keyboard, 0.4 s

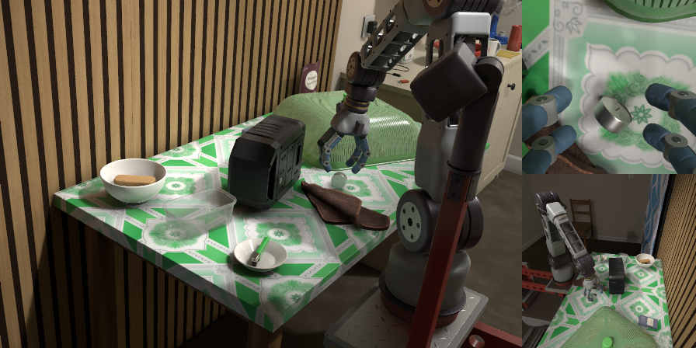R 247 605 1349, -12 99 0, 95 12 28, 57, tips 18 -37 147, 18 37 147, -18 37 147, -18 -37 147. Base. Camera 1413, 3 43 90, 100 -8 0

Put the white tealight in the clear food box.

> a4 r2 s3 i6 q15 j3
